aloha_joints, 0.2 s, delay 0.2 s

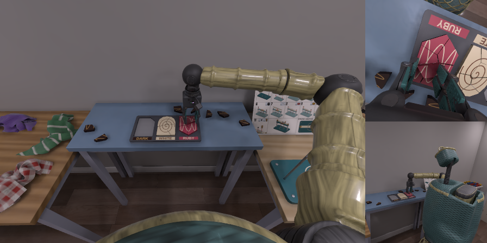R joints 96 55 85 117 -87 -89 -106, 659 -219 50, 0 0 -100, 21 98 0, 45. Torso joints 571. Head -16 44. Camera 129 -24 564, 69 -20 -69, -28 -96 0
[1.677, 0.953, 1.488, 2.035, -1.515, -1.545, -1.846, 0.40, 0.571, -0.281, 0.763]

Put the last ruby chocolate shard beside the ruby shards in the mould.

[1.673, 0.951, 1.482, 2.034, -1.521, -1.537, -1.845, 0.37, 0.571, -0.280, 0.763]
